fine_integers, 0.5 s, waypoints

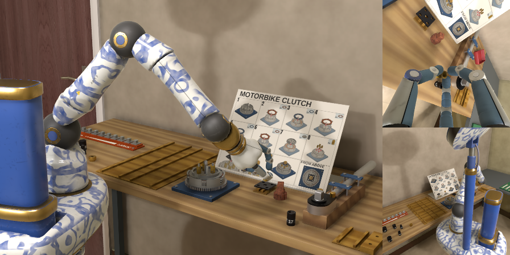R 184 -581 135, 62 -45 -65, -25 -89 38, 12, tips 0 -15 146, 10 6 145, -14 8 147. Base. Camera -1280 -765 693, 92 25 -28, 26 -96 0
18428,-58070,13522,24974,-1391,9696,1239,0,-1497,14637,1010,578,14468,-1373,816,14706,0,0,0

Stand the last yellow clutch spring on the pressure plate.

28822,-41801,13460,25532,2777,11709,0,0,-1147,14491,1026,556,14415,-999,285,14482,4,1,0
